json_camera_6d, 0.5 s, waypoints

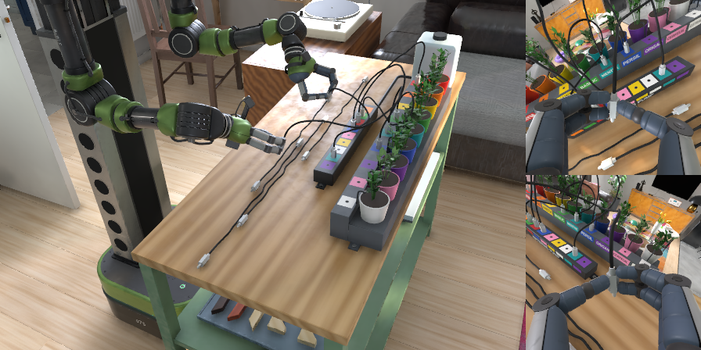R 49 -74 1188, 94 29 20, 11 29 -95, 7, tips 0 -12 129, 12 12 131, -12 12 130. L 192 -229 1403, 70 70 -14, -71 68 -16, 7, tips 0 12 129, 12 -12 130, -12 -12 130. Base. Camera 1627, -6 -79 -61
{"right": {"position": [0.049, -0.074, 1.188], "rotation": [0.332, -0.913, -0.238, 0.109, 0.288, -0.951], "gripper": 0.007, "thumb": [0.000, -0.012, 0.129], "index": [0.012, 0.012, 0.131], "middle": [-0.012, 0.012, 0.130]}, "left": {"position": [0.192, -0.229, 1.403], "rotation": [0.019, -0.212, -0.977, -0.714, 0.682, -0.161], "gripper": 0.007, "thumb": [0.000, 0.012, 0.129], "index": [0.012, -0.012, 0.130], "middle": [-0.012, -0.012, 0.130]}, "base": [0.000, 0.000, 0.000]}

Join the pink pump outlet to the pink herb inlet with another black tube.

{"right": {"position": [0.114, -0.073, 1.199], "rotation": [0.024, -0.825, -0.565, -0.283, 0.536, -0.795], "gripper": 0.000, "thumb": [0.000, -0.006, 0.126], "index": [0.012, 0.004, 0.126], "middle": [-0.012, 0.005, 0.126]}, "left": {"position": [0.188, -0.202, 1.371], "rotation": [0.157, -0.637, -0.754, -0.343, 0.681, -0.647], "gripper": 0.000, "thumb": [0.000, 0.006, 0.127], "index": [0.012, -0.004, 0.125], "middle": [-0.012, -0.004, 0.126]}, "base": [0.000, 0.000, 0.000]}
